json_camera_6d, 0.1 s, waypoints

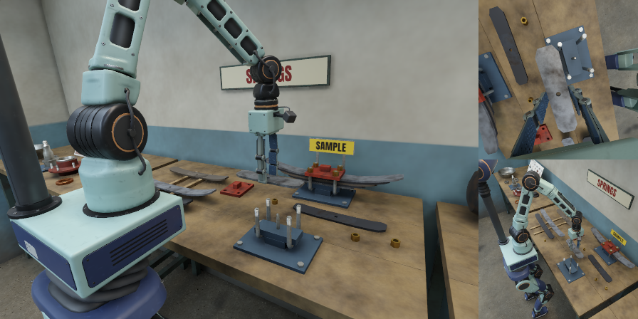R 83 38 732, 6 95 29, -59 27 -76, 50. Base. Camera 431, -6 -96 -29
{"arm": {"position": [0.083, 0.038, 0.732], "rotation": [0.809, 0.127, -0.575, -0.586, 0.269, -0.765], "gripper": 0.050}, "base": [0.000, 0.000, 0.000]}

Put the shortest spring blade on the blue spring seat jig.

{"arm": {"position": [0.088, 0.049, 0.705], "rotation": [0.814, 0.126, -0.566, -0.578, 0.265, -0.772], "gripper": 0.040}, "base": [0.000, -0.001, 0.000]}
